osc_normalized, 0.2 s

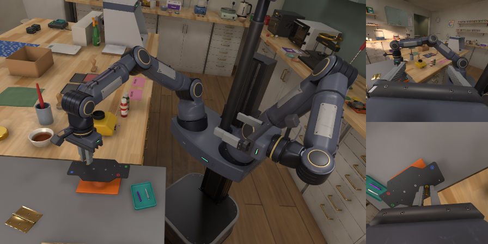R 631 -124 90, 0 0 -100, 38 -93 0, 15. L 358 215 341, 7 -100 -7, -100 -6 -3, 110. Camera 848 453 702, -62 -52 -59, -71 69 14

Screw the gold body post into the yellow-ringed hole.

[-0.003, 0.001, -0.002, -0.006, -0.010, 0.710, 0.73, 0.000, 0.000, 0.000, 0.000, 0.000, 0.000, -1.00]
